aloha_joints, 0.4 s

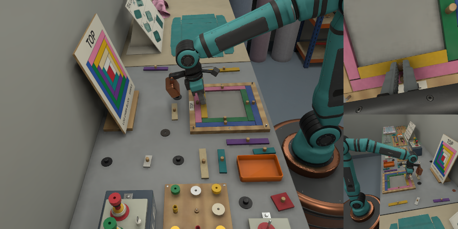R joints -1 1 112 0 81 1, 586 14 35, -26 -1 -97, -1 100 0, 10. Camera 638 907 767, 7 -74 -67, -100 -3 -6
[-0.026, 0.025, 1.961, 0.001, 1.414, 0.012, 0.09]

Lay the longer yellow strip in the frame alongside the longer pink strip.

[-0.026, 0.029, 1.962, 0.002, 1.411, 0.011, 0.27]
